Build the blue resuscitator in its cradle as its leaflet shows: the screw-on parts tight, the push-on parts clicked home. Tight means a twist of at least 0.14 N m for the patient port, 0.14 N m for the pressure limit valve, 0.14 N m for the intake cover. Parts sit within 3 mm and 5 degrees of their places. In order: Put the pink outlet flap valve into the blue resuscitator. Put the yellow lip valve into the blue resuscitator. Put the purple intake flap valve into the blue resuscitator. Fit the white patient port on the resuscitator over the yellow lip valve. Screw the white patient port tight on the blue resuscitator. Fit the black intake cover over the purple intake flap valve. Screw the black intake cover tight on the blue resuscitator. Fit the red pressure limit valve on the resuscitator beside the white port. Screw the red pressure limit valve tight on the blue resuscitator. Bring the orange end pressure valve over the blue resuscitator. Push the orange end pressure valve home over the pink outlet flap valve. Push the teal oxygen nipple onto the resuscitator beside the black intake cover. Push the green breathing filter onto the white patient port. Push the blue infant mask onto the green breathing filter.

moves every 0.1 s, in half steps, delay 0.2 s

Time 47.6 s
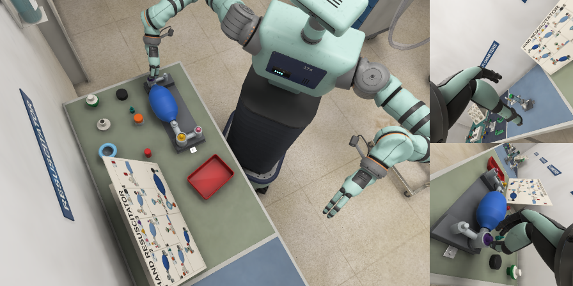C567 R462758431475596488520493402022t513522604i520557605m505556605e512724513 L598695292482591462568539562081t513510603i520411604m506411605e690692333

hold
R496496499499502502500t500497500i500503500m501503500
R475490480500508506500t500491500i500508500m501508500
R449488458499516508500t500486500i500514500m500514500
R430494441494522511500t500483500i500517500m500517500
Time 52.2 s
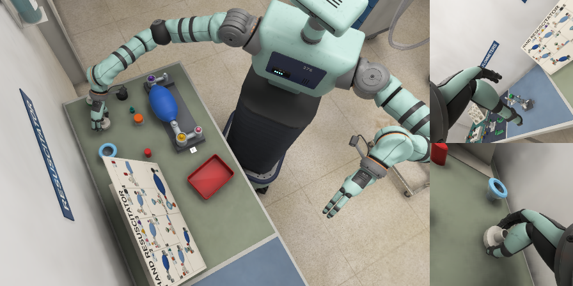C567 R417778385498600499469499405045t513510605i520568605m505568605e471735461 L598695292482591462568539562081t513510603i520411604m506411605e691691333

R559464483485476531500
R571460481486470533500i499490499
R578456477489462532500
R585454471495456526500
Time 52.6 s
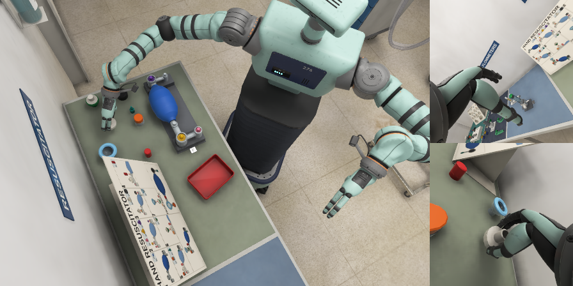C567 R428770381476596486489483402044t513510604i520567605m505568605e477739472 L598695292482591462568539562081t513510603i520411604m506411605e691691333

R589452466502454518500
R587448463506450513500
R587446463507448509500e471464475
R590444462509450505500e468462465
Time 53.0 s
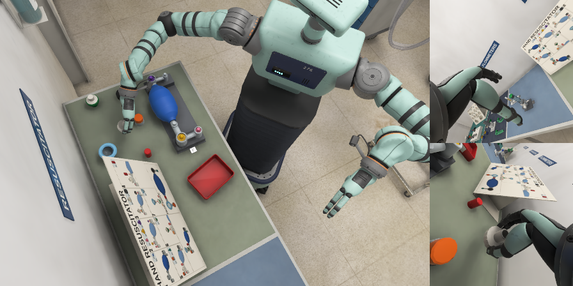C567 R444761374467592477521483404044t513510604i520567605m505568605e477737474 L598695292482591462568539562081t513510603i520411604m506411605e691692333

R591444458509450503500
R587444459508454501500
R582446461504460499500
R572450464502466501500
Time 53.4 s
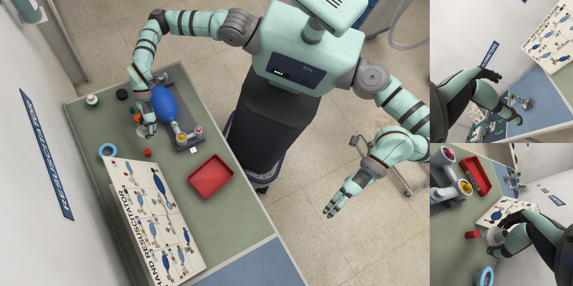C567 R464750365473592471556491417044t513510604i520567605m505568605e470728467 L598695292482591462568539562081t513510603i520411604m506411605e691692333

R562458469499474502500
R552466474499482502500
R539472480499488502500
R522484491
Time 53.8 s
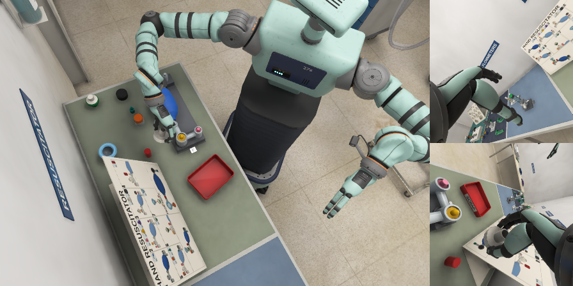C567 R479741357478592467573493432044t513510604i520567605m505568605e465721457 L598695292482591462568539562081t513510603i520411604m506411605e691691333

hold
R501496503
hold
hold
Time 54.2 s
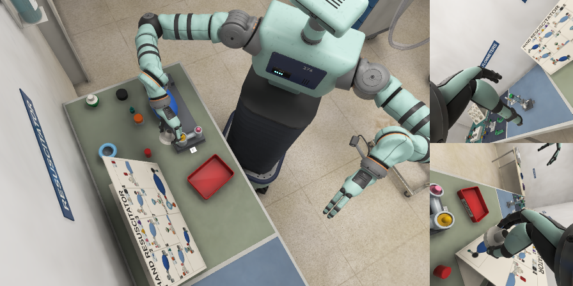C567 R483738355479592466575493435044t513510604i520567605m505568605e464719452 L598695292482591462568539562081t513510603i520411604m506411605e691691333

B501501495
B502503485
B503506474
B505508464
B506509455
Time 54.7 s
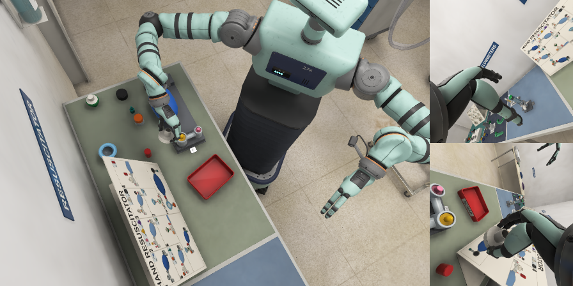C567 R482738357478592466574493433044t513510604i520567605m505568605e465719455 L596695292481591463569539561081t513510603i520411604m506411605e689692331

B507511447
B508513440
R502496501 B509514433
B510514428
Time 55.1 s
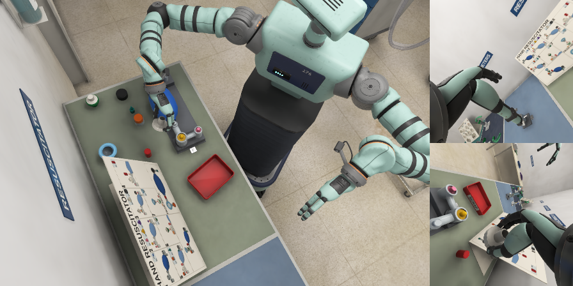C567 R476738369474592470565493424044t513510604i520567605m505568605e472719468 L580695289476591466576539551081t513510603i520411604m506411605e677692316

B511515424
B511516422
B511516422
B511516423
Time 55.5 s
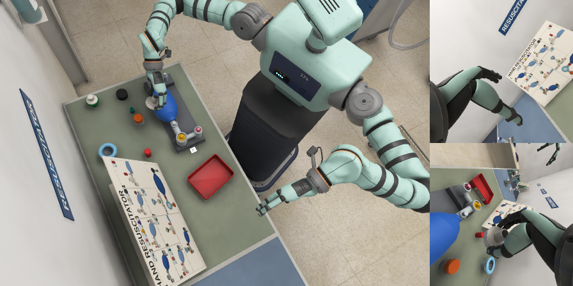C567 R469738390468592476547493412044t513510604i520567605m505568605e486719488 L553695290470591471586539533081t513510603i520411604m506411605e654692295

B510515425
B510514429
B509513434
B508513440
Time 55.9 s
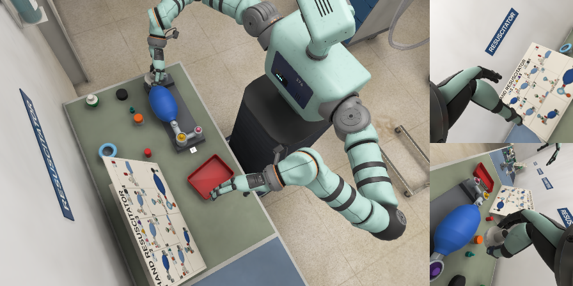C567 R467738415463592484524493403044t513510604i520567605m505568605e507719506 L525695297464591480591539512081t513510603i520411604m506411605e624691278

B507511447
B506509456
B505507466
B503505476
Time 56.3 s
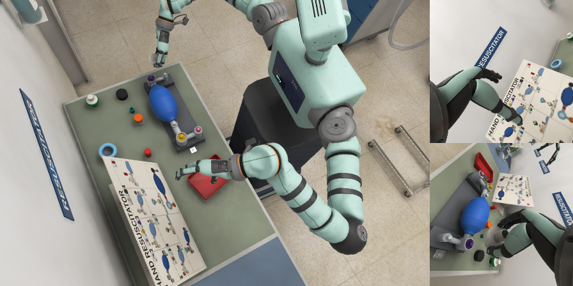C567 R469738434461592491506493400044t513510604i520567605m505568605e526719516 L505695307461591487592539495081t513510603i520411604m506411605e599691270

B502503486
hold
hold
hold
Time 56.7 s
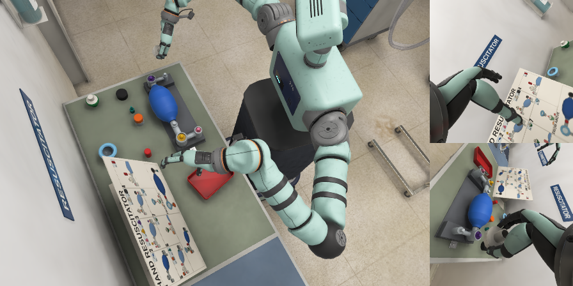C567 R471738442460592495498493400044t513510604i520567605m505568605e534719519 L496695313460591490591539488081t513510603i520411604m506411605e587691268

hold
hold
R512504466503488499500 L494512506498504499500t500496501i500507501m500504500
R525514430508474496500 L485528512496510499500t500491501i500513501m500510500
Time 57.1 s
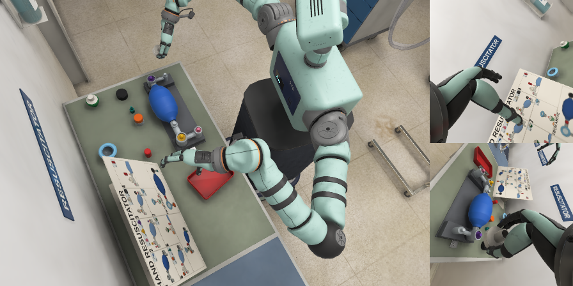C567 R471738442460592495498493400044t513510604i520567605m505568605e534719519 L497695313459591490591539488081t513510603i520411604m506411605e587691268

R529520408509462499500 L480542514496516501500t500489501i500514501m500512500
R532524399506452500500 L477550517494520500500t500487500i500512500m500512500
R534524400505448504500e438542425 L474554520492524499500t500489500i500511500m500512500
R532520403506446506500t502520497m500490499e442540420 L473554522492528499500t500488500i500511500m500512500
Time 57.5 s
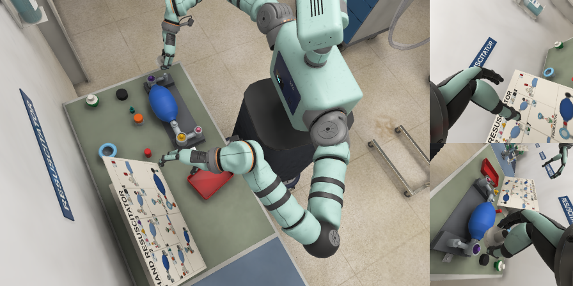C567 R476742426463592491520498402044t513510604i520567605m505568605e522723509 L493703316459591490590538478066t513501605i520424606m505421605e583698269

R531518407507446505500 L475556523491528501500t500493500i500504500m500511500
R530518409509448505500 L475556523489528500500t500495500i500505500m500505500
R530518409511448504500 L474554520489528500500t500496500m500504500
R529516408515448501500 L474552520490528499500t500496500
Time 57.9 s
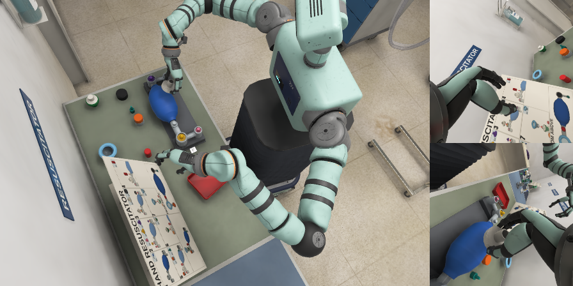C567 R482747407465592482553504415044t513510604i520567605m506568606e512728495 L487714320458591493584536460044t513490605i520434606m505433605e580705270

R527514408518452492500 L476546519492524499500t499500500m500501500
R525514411522456485500 L479542518494520500500t501489499i500506499m500506499
R522512421526464482500 L481538517494516500500t500498500i501500500m500501500
R518510432527472478500 L484532515495514502500i500499500
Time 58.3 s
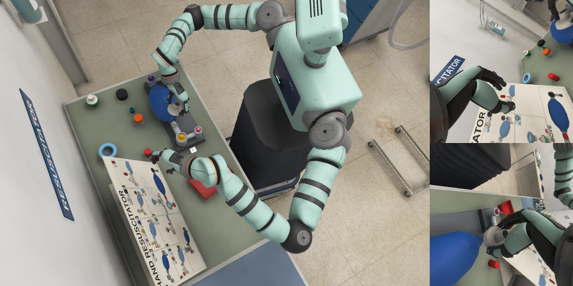C567 R488752387474595481581511443044t513510604i520567605m506568606e501727472 L480726325458590494575531441037t513486605i520437606m505436605e574712273

R515508446523480476500 L489528513496512501500
R513508458520486480500 L490524511496510501500
R508510471516490485500 L492520512497506501500m500499500
R506512483510494491500 L494516511498504499500
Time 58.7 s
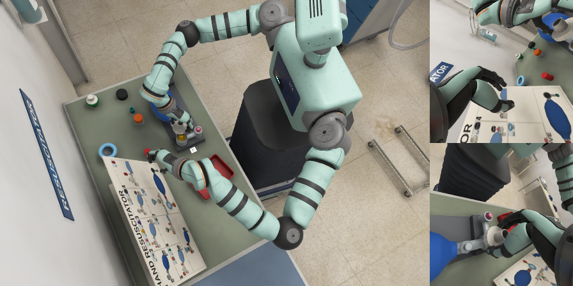C567 R492755371494600496594505465044t513510604i520567605m506568606e497720446 L476734327457590496568529432033t513484605i520438605m505438605e571717276

R504506495504498495500
L501498504
R501498504499500502500
R501498503
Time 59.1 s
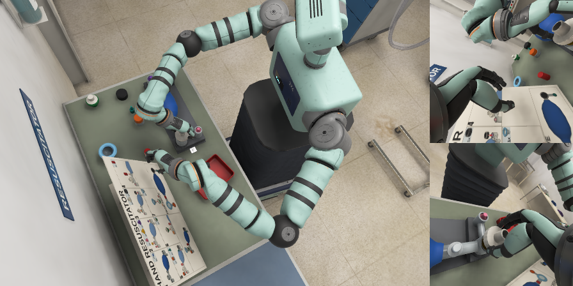C567 R494758367503600505596499471044t513510604i520567605m506568606e499718435 L475738329457590496565528429034t513484605i520437605m505437605e569719277

hold
hold
hold
R501498504
hold
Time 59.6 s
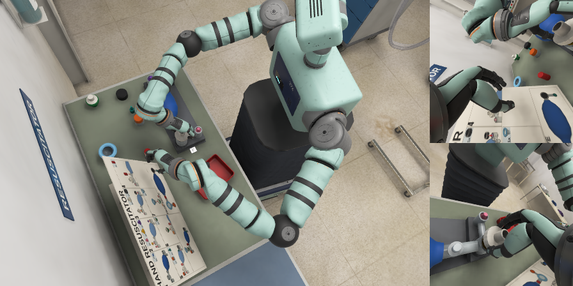C567 R494758367502600505596499471044t513510604i520567605m506568606e499718435 L474738329457590496565528429035t513484605i520437605m505437605e569719277

R502498505
hold
hold
R501496503
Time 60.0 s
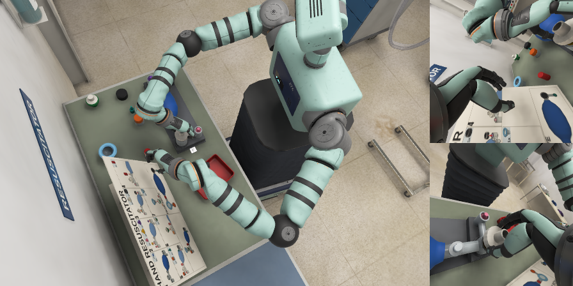C567 R494758367502600505596500471044t513510604i520567605m506568606e499718435 L474738329457590496565528429035t513484605i520437605m505437605e569719277

Re505514491
Re511532487
Re517540483
Re520540480
Re518534479
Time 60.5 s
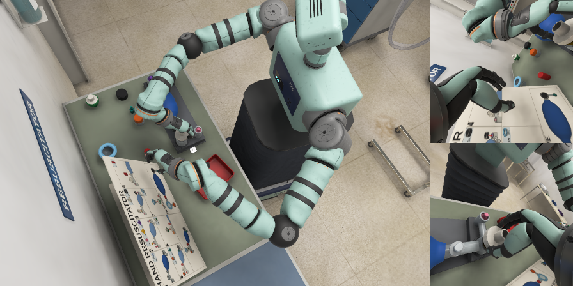C567 R494758367502600505596499471044t513510604i520567605m506568606e501724434 L475738329457590496565528429035t513484605i520437605m505437605e569719277

hold
hold
hold
R501510503496500501500
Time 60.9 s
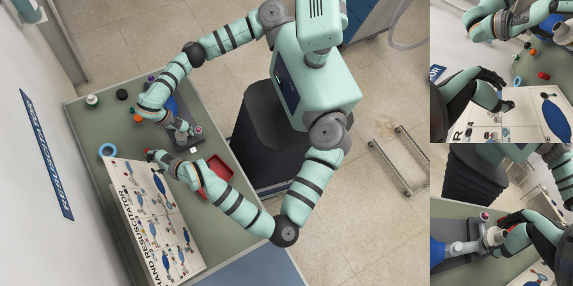C567 R494758367502600505596499471044t513510604i520567605m506568606e503728432 L475738329457590496565528429035t513484605i520437605m505437605e569719277

R501522503489500500500
R501520503491500501500
R501516503
R501514503
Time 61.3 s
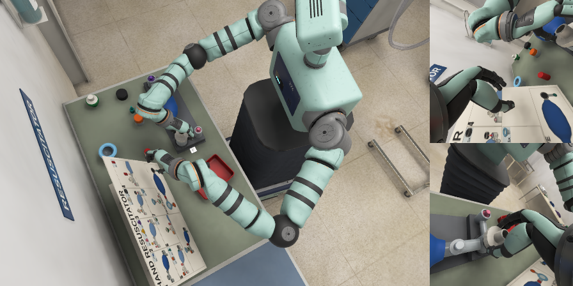C567 R494761367502600500596498471044t513510604i520567605m506568606e504731432 L475738329457590496565528429035t513484605i520437605m505437605e569719277

R501512503
hold
hold
L501498503
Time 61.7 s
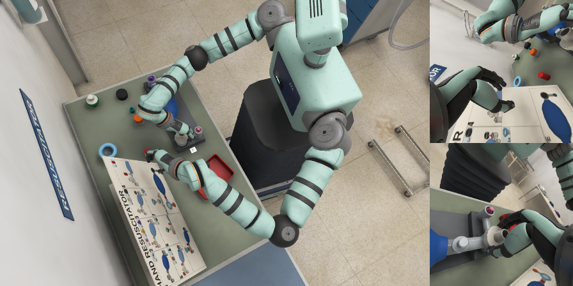C567 R493764367502600500596498471044t513510604i520567605m506567606e505734433 L475738329457590496565528429035t513484605i520437605m505437605e569719277

hold
R503500503500506500500
R503500503500536500500e510530519
R501500503500568500500
R501500503500590500500
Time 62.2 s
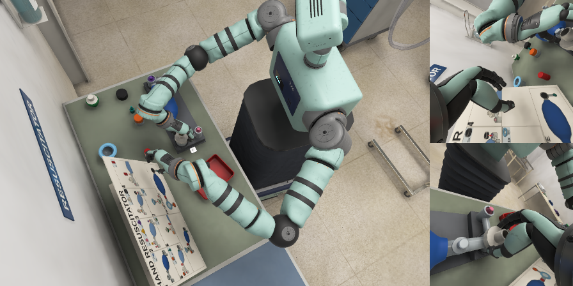C567 R494764367502600500594498465044t513510604i520566605m506567606e505734433 L474738329457590496565528429035t513484605i520437605m505437605e569719277

R501500503500604500500e530566558
R501500504500610500500
R501500504499610502500e537554545
R501502503499608502500
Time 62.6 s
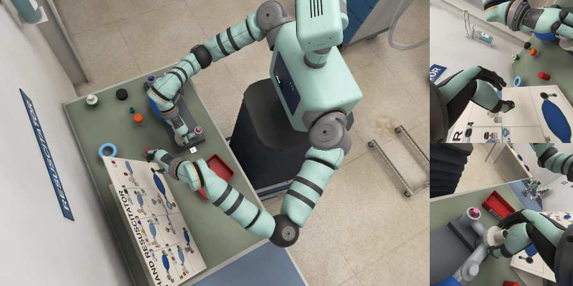C567 R494764367501600499549499413044t513510604i520566605m506567606e510746444 L475738329457590496565528429035t513484605i520437605m505437605e569719277

R501502503498610499500e535538515
R501500503498610499500
R501500503500610500500e536532470
R501500503500608500500e529522453
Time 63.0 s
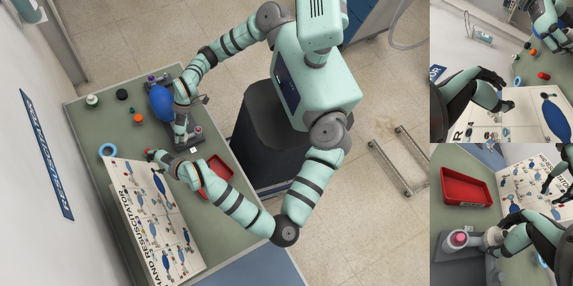C567 R494765367500600499470499405044t513511604i520567605m506568606e517756451 L475738329457590496565528429035t513484605i520437605m505437605e569719277

R501500503500608500500e506498453
R501500503501600503500t501520497m500489497e493484455
R501500503501582503500e499486451
R501500503499548502500e503494467
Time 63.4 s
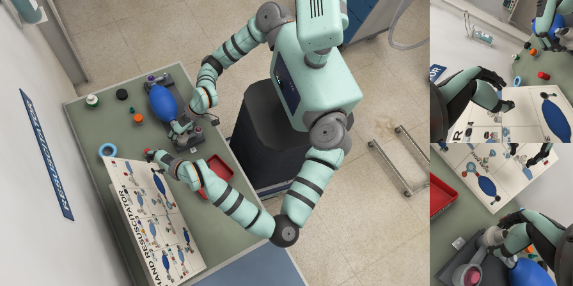C567 R493765367499600499410499456044t513511604i520567605m506568606e522759443 L475738329457590496565528429035t513484605i520437605m505437605e569719277

R503500503499518502500
R502500505
hold
R501496503
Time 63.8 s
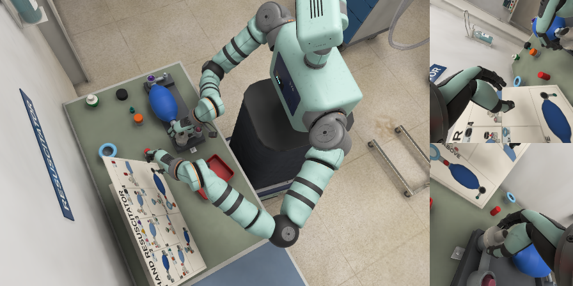C567 R493765367498600499401498485044t513510604i520567605m506568606e523758436 L475738329457590496565528429035t513484605i520437605m505437605e569719277

hold
hold
hold
R503498503500502500500t501517498i499492499m499491498
R503500503500504500500t500507499i499497499m500496499
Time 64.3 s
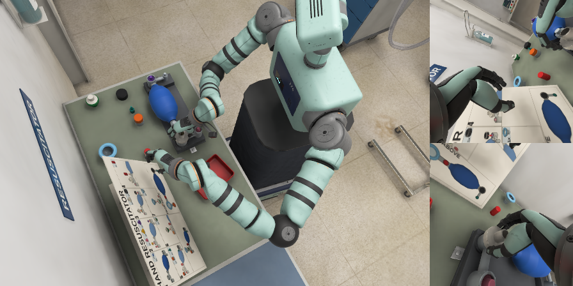C567 R493765367498600500401498485044t513510605i520566605m506567606e523758435 L475738329457590496565528429035t513484605i520437605m505437605e569719277

Rt500499500i500501500m500501500
R501500504500496500500i500501500
R501500504500466500500t500498500i500501500m500501500e448468549
R501500503501430498500t500498500i500502500m500502500
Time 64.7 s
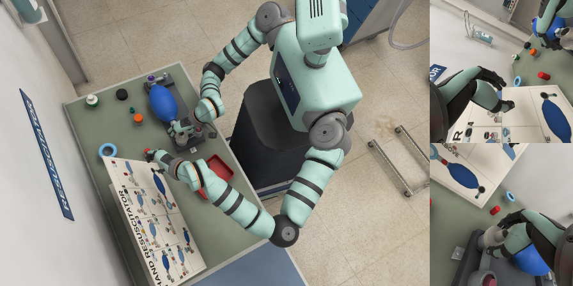C567 R493765367498600500401498486047t513509604i520568605m506569606e523758435 L475738329457590496565528429035t513484605i520437605m505437605e569719277

R501498504501408498500t500496500i500505500m500504500
R501496504499396497500t500494500i500506500m500506500
R501494503499390497500t500496500m500505500
R501494503499390497500t500498500m500502500
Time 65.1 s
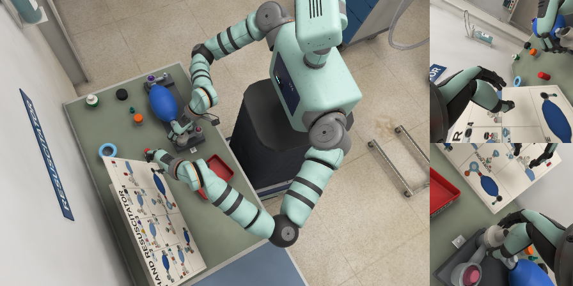C567 R493765367499600500423499437053t513506604i521571605m506572606e512750449 L474738329457590496565528429035t513484605i520437605m505437605e569719277

R501496503498392499500e488478517
R499496502498392499500
R500496500499390497500t500501500e484474467
R500496500501392498500
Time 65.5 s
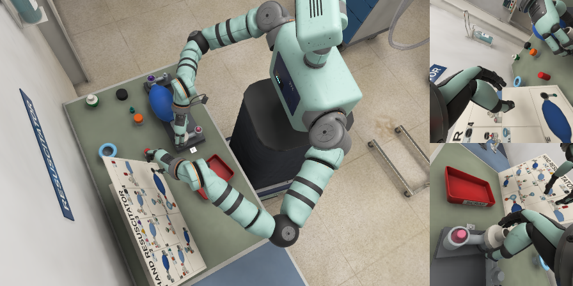C567 R494765367500600501494501400059t513503604i520575605m506575606e507744459 L475738329457590496565528429035t513484605i520437605m505437605e569719277

R502496501500392500500
R502496501498392499500
R502494501498402499500
R504494501500416500500
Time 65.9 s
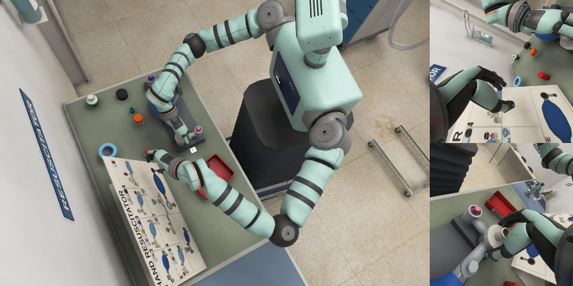C567 R493765367500600501570500428059t513504604i520575605m506575606e503737449 L474738329457590496565528429035t513484605i520437605m505437605e569719277

R504496501500450500500
hold
hold
hold
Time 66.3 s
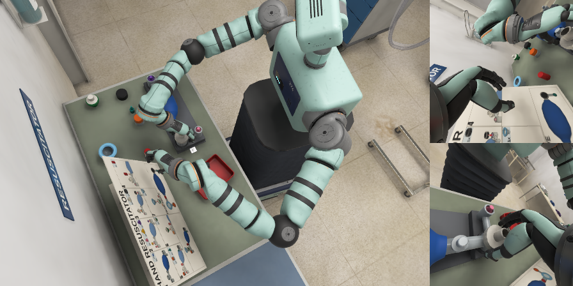C567 R493765367501600500596499471059t513504604i520575605m506575606e502728435 L475738329457590496565528429035t513484605i520437605m505437605e569719277

Rt500505500i500494500m500495500
R501496503
Rt500505500m500495500
Rt499505500i500495500m500495500
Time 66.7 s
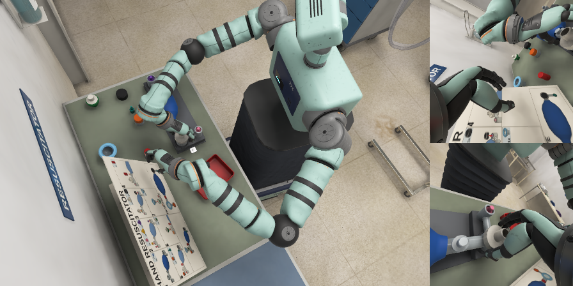C567 R493765367501600500596499470055t513506604i520572605m506573606e502728435 L474738329457590496565528429035t513484605i520437605m505437605e569719277

R502498505t499505500i500495500m500495500
Rt499500500i499499500m500499499
Rt501508500i499497500m500496499
Rt502515498i499494499m500493498
